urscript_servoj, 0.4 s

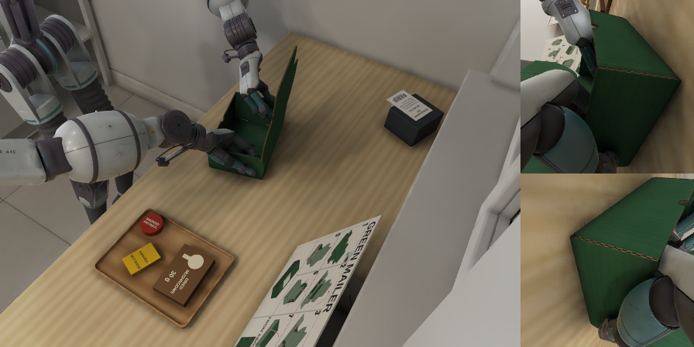R joints 52 43 -85 101 5 -27 -25, 651 -62 35, 85 -7 -52, -8 96 -26, 5, tips 18 49 153, 29 76 153, 6 73 153. L joints 37 54 -65 103 26 -12 -26, 621 168 45, 71 -1 -70, -13 98 -14, 16, tips 20 -43 151, 30 -81 154, 6 -79 154. Torso joints 566. Base. Camera 946 -738 928, -23 59 -78, 92 39 2
servoj([0.9155, 0.7434, -1.4855, 1.7656, 0.0891, -0.4726, -0.4383]) # right
rq_move(245) # right
set_thumb([0.018, 0.049, 0.153]) # right
set_index([0.029, 0.076, 0.153]) # right
set_middle([0.006, 0.073, 0.153]) # right
servoj([0.6389, 0.9377, -1.1427, 1.8048, 0.4578, -0.2035, -0.4518]) # left
rq_move(220) # left
set_thumb([0.020, -0.043, 0.151]) # left
set_index([0.030, -0.081, 0.154]) # left
set_middle([0.006, -0.079, 0.154]) # left
set_torso([0.566])
set_base([0.000, 0.000, 0.0000])

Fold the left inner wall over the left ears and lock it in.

servoj([0.8495, 0.7328, -1.4335, 1.7448, -0.0273, -0.4474, -0.4241]) # right
rq_move(255) # right
set_thumb([0.024, 0.074, 0.144]) # right
set_index([0.030, 0.067, 0.150]) # right
set_middle([0.006, 0.070, 0.152]) # right
servoj([0.6659, 0.9123, -1.1516, 1.8318, 0.3878, -0.3816, -0.4866]) # left
rq_move(252) # left
set_thumb([0.023, -0.050, 0.149]) # left
set_index([0.029, -0.066, 0.150]) # left
set_middle([0.006, -0.072, 0.152]) # left
set_torso([0.565])
set_base([0.000, 0.000, 0.0002])
